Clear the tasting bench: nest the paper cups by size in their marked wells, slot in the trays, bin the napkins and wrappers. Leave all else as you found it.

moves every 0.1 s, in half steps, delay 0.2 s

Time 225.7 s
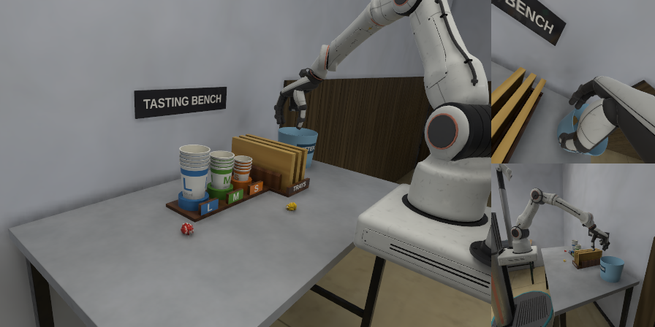C519 R547569582500600502432498573076t521518677i534615678m509615678r486557594l469555584e604464472

R445492404497478501500
R445494404497478501500
R445494404497478501500
R447494405497478501500
R446492402497478501500
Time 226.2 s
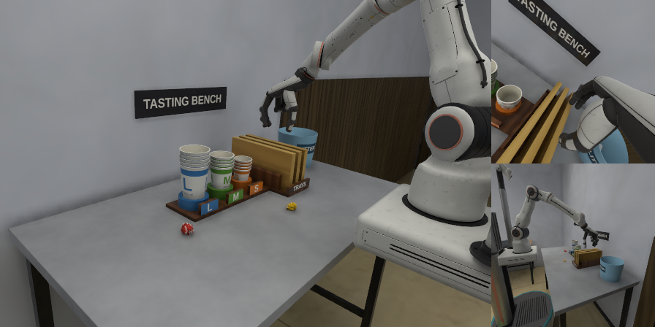C519 R533567559500600502420498560076t521518677i534615678m509615678r486557594l469555584e603457459

R448492403497478501500
R446494402497478501500
R446494402497478501500
R447494405497478501500
R447492405497478501500
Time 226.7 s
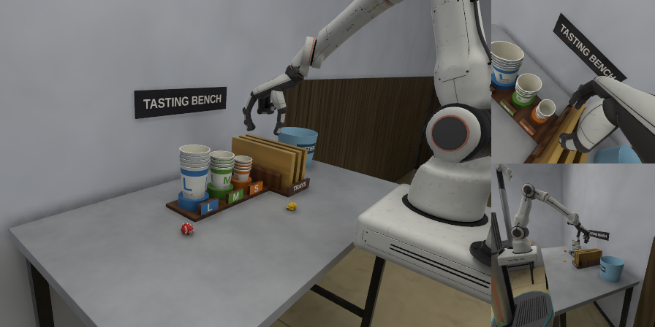C519 R517566531499600502409498541076t521518677i534615678m509615678r486557594l469555584e603453448

R447494405497478501500
R447494405497478501500
R446494402497478501500
R445492404497478503500
R447492405497478503500
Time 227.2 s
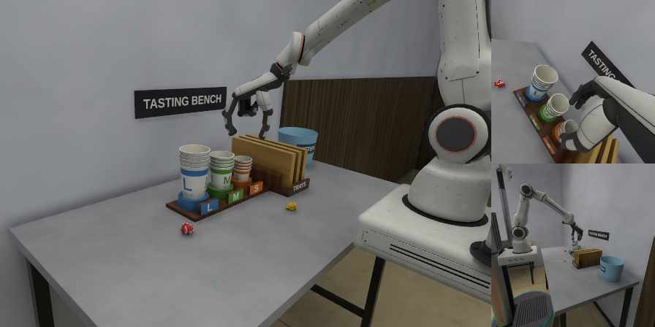C519 R504564508499600502403499523076t521518677i534615678m509615678r486557594l469555584e603451441

R448494408497478501500
R447494405497478501500
R447492405497478501500
R448494408499478502500
R447494405498478504500
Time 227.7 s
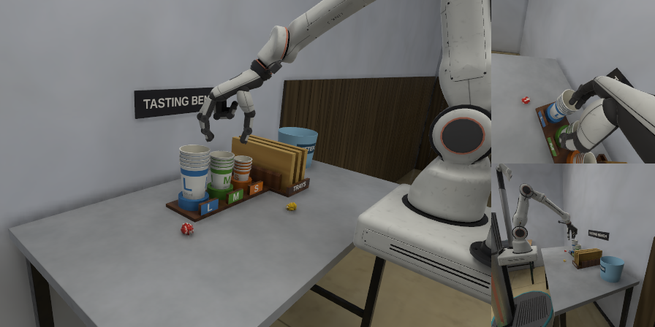C519 R490563483499600501400499503076t521518677i534615678m509615678r486557594l469555584e601451437

R448500408497480503500
R450510408497480503500
R454536415497478501500
R461560431497478501500
R474584452497478503500
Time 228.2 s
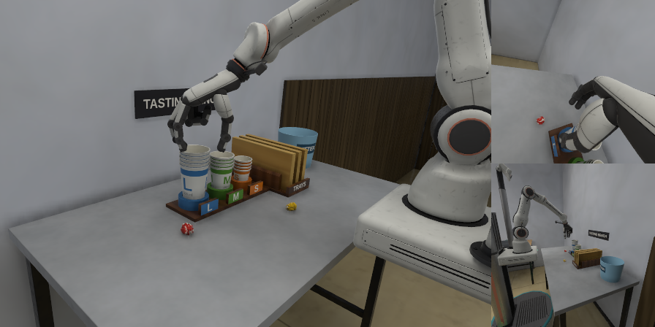C519 R476566458499600501401499483076t521518677i534615678m509615678r486557594l469555584e593453435

R486596474498480504500
R496606489498480504500
R501608498498478504500
R504606502498480504500
R504600502498482504500
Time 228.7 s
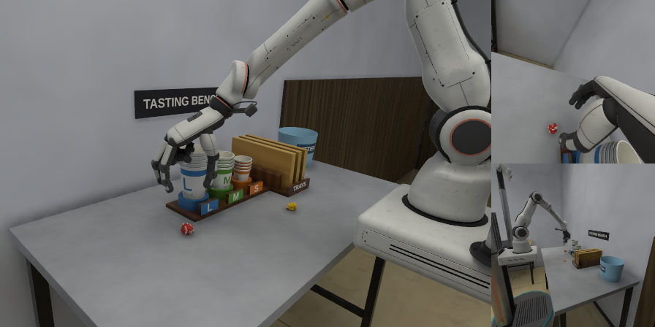C519 R471592450499600500407499463076t521518677i534615678m509615678r486557594l469555584e575462441

R504578502499488502500
R503550503499494502500
R504520502
hold
hold
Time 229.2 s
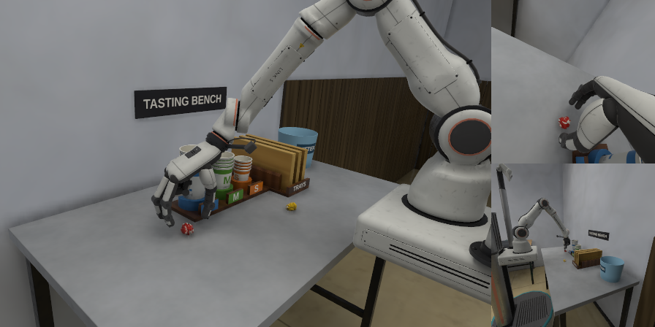C519 R471610451498600499411498454076t521518677i534615678m509615678r486557594l469555584e565470446

R502500501
R502502501t500503500i500497500m500497500
R503514499t500509500i500492500m500491500
R503528499t500512500i500488500m500487500
R503532499t500511500i500488500m500488500
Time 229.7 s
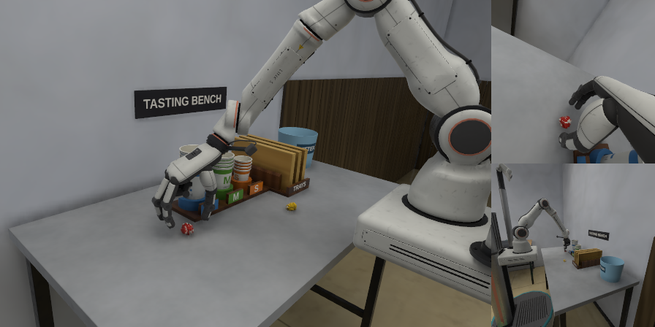C519 R471611451498600499411497454068t521521677i534611678m509611678r486557594l469555584e564471446

R503528499t500509500i500495500m500494500
R503522499t500502500i500496500m500497500
R503514499t500502500
R504510500t500503499i500497499m500497499r500500499
R504510500t500510498i499495499m499495498r500500496l501501497
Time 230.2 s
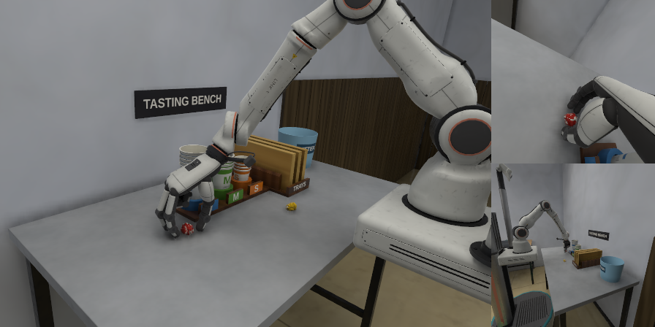C519 R471617450498600499411498454045t522532676i534599678m509599678r486557594l469555584e561474447

Rt501513498i499493499m499493498r500500496l501501496
Rt500512498i499495499m500496498r500500496l502501496
Rt499499501i501505501m500505501r500500503l500500503
R501500498t499495502r500500503l500500503
R501494498t499494502i501505501m500505502r500500503
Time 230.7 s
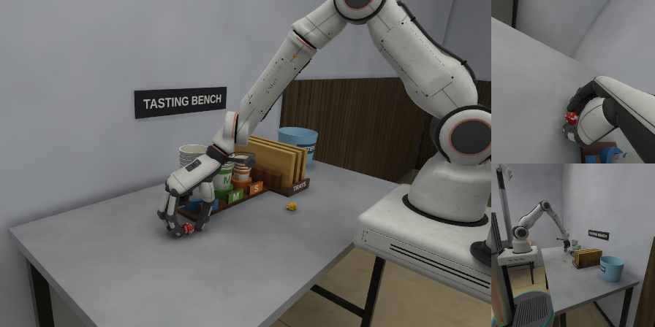C519 R472618451499600499411498454034t522539675i533594677m509594676r486557590l470556581e561474447

Rt499494501r500500502l500500501
hold
R502500501t500497500
hold
hold
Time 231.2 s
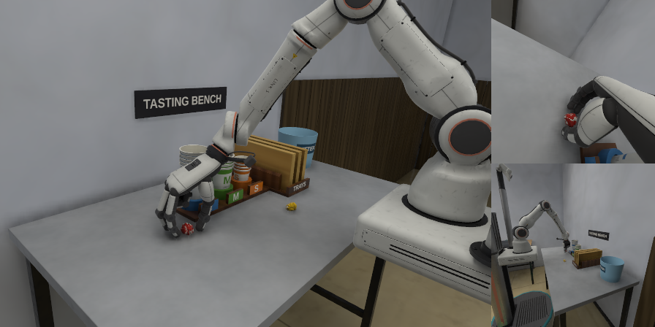C519 R471617450498600499411497454045t521532677i534599678m509599678r486557594l469556584e561474447

Rt500499500
Rt500503500i500497500m500497500
Rt500505500i500495500m500495500
Ri500495500m500495500
Rt500506500i500495500m500495500
Rt500506500i500495500m500495500
Rt500506500i500495500m500495500
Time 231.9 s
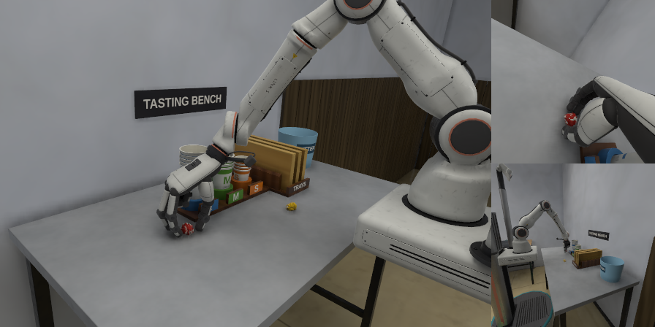C519 R471617450498600499411498454036t521535677i534593678m509593678r486557594l469556584e561474447

Rt500507499i500495500m500495500
Rt500508499i500495500m500495500
Ri500495500m500495500
Rt500505500i500495500m500494500
Rt500505500i500495500m500494500
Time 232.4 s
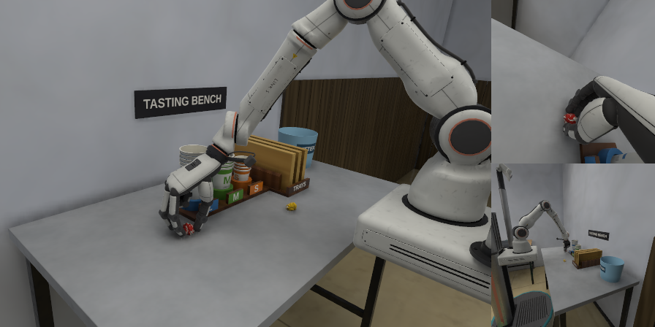C519 R471617450498600499411498454021t521543677i534584678m509585678r486557594l469556584e561474447

Rt500506500i500494500m500494500
R503500499t500508499i500494499m500494499
Rt500509499i499494500m500493499
Rt500508499i499494500m500494499
Rt500508499i500494499m500494499
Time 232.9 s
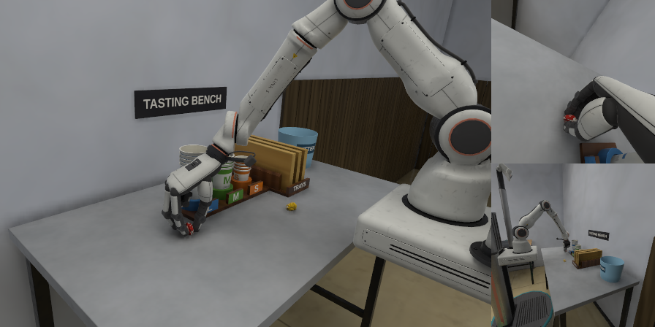C519 R471617450498600499411498454008t521547677i534577678m509577678r486557594l469556584e561474447

Rt500508499i500494499m500494499
Rt500506498i499497499m500498499r500500499
Rt500507498i499497499m500498498r500500498l501500499
Ri499497499m500497498r500500497l501500498
Rl501500498
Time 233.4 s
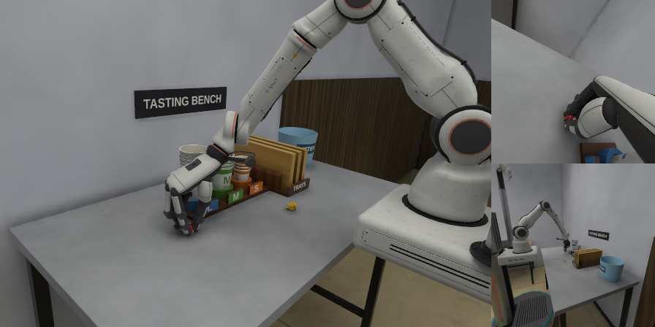C519 R471617450498600499411498454002t521549677i534572678m509574678r486557593l469556584e561474447

Rr500501498
Rl500500499
R502498501
R502486501
R502470501
R503446499
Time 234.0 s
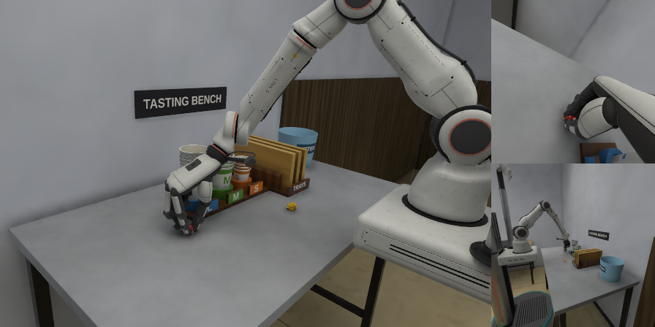C519 R471615450498600499411497454001t521550677i534571678m509573678r486558590l470556582e561474447

R503430499
R502438501
R502458501
R502480501
hold
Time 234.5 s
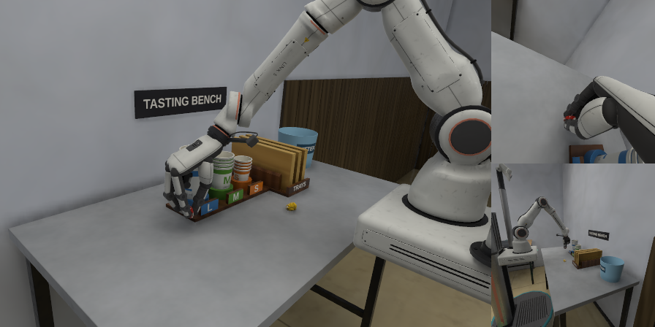C519 R471603450497600499411497454001t521550677i534571678m509573678r486558590l470556582e569467444

hold
hold
hold
R504496502
hold
hold
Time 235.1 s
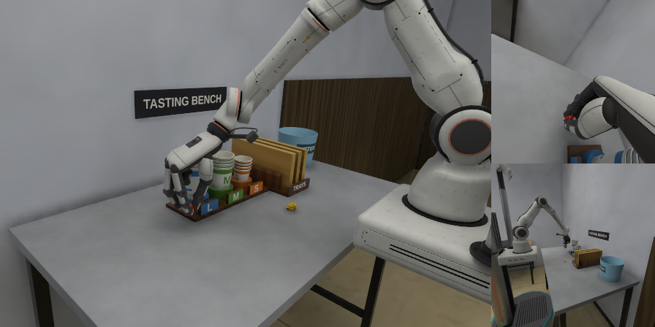C519 R471602450498600499411497454001t521550677i534571678m509573678r486558590l470556582e569467444

hold
R504480502
R504458502
R504428502
R505406504
R514396517500502500500
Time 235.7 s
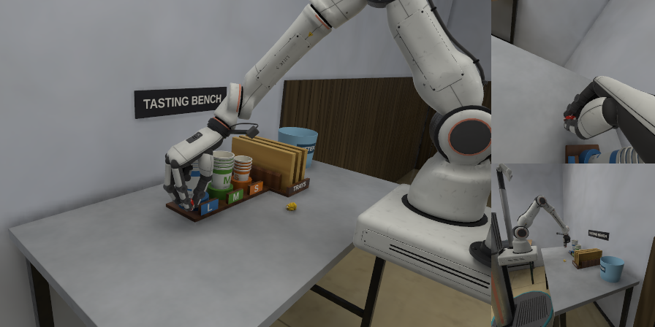C519 R472596451497600499411497454001t521550677i534571678m509573678r486558590l470556582e573463443

R527402532501504498500
R544422551499506497500
R557440568498506499500
R567468579498506499500
R571484586499508497500
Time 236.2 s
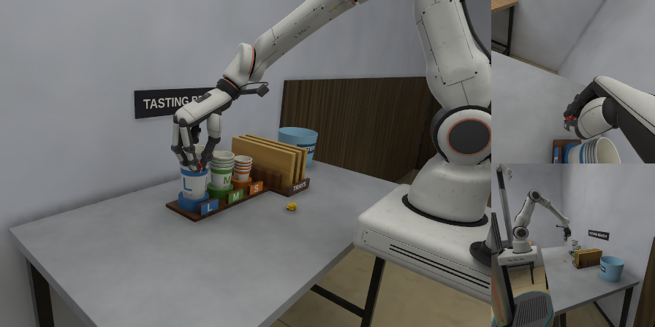C519 R478572459497600499410497457001t521550677i534571678m509573678r486558590l470556582e589455440

R572496586500510496500
R573498585502512496500
R573500585501512498500
R571500586501512498500
R571500586502514496500
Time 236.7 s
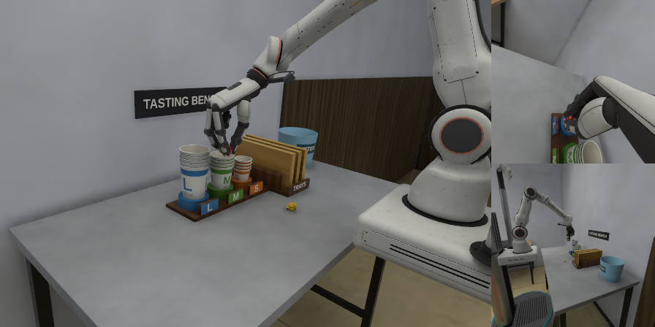C519 R499569484496600499406496467001t521550677i534571678m509573678r486558590l470556582e598453443

R572498586502516496500
R573498585501518498500
R572500586501518498500
R571500588502520496500
R567500588500520496500
